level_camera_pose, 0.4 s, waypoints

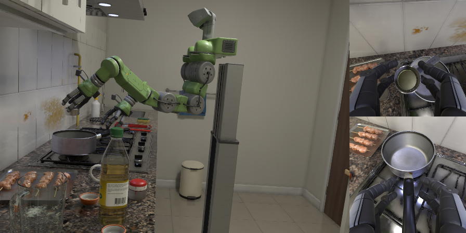R -308 292 1521, -55 76 -35, -53 0 85, 49, tips 19 -33 147, 18 33 147, -18 32 147, -18 -33 147. L -436 180 1332, -70 71 9, 13 0 99, 41, tips 18 29 146, 18 -29 147, -18 -33 147, -18 33 147. Base. Camera 441, 1 14 99, 100 -8 0
R423573630445576465447500585049t500500500i500500500m500500500r500500500 L391545583430571509513500599041t500500500i500500500m500500500r500500500 B500500500

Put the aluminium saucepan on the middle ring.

R422580631446576465445500584042t500503500i500498500m500498500r500502500 Li500500499m500541484r500460484
